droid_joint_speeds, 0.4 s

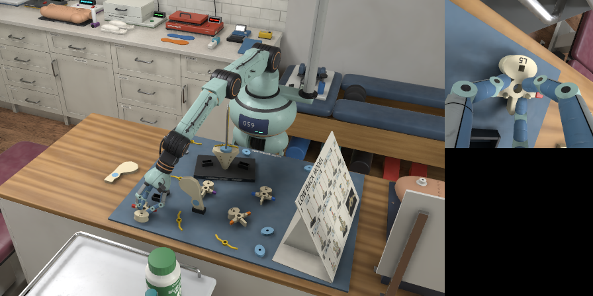R joints 8 77 30 -19 38 93, 824 -174 42, 50 -28 -82, -7 -96 29, 22, tips 0 -21 147, 11 7 143, -18 14 147. Torso joints 321. Base. Camera 1756 435 1054, -78 -27 -57, -35 93 3

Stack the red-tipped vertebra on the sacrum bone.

[-0.02, -0.27, 0.18, 0.00, 0.11, -0.26, 0.95, 0.000, 0.000, 0.000, 0.000, 0.000, 0.000, 0.000, 0.000, 0.000, 0.000, 0.000, 0.000, 0.000]
